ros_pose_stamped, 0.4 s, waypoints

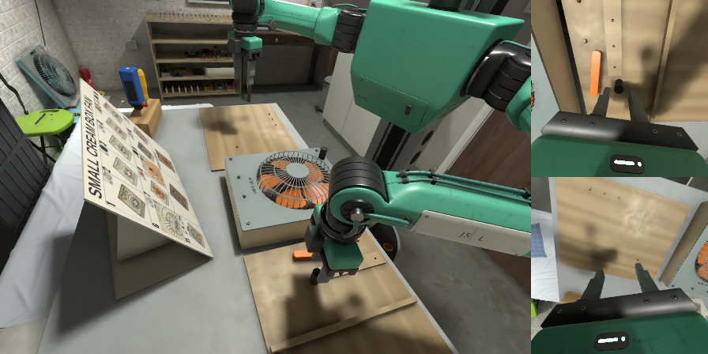R 453 -327 1016, 0 0 -100, -8 100 0, 58. L 630 237 872, 0 0 -100, 50 86 0, 34. Base. Camera 882 344 1302, -48 -57 -66, -81 59 8
right_pose: {position: {x: 0.4534, y: -0.3268, z: 1.0165}, orientation: {x: -0.039, y: 0.999, z: -0.001, w: 0.000}}
right_gripper: {position: 0.0578}
left_pose: {position: {x: 0.6304, y: 0.2373, z: 0.8719}, orientation: {x: -0.262, y: -0.965, z: -0.001, w: 0.001}}
left_gripper: {position: 0.0341}
base: {forward: 0.0000, left: 0.0000, turn_left: 0.000}

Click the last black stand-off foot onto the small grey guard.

right_pose: {position: {x: 0.4536, y: -0.3267, z: 1.0163}, orientation: {x: -0.039, y: 0.999, z: -0.001, w: 0.000}}
left_pose: {position: {x: 0.6295, y: 0.2358, z: 0.8326}, orientation: {x: -0.261, y: -0.965, z: -0.001, w: 0.001}}
base: {forward: 0.0001, left: 0.0000, turn_left: 0.000}
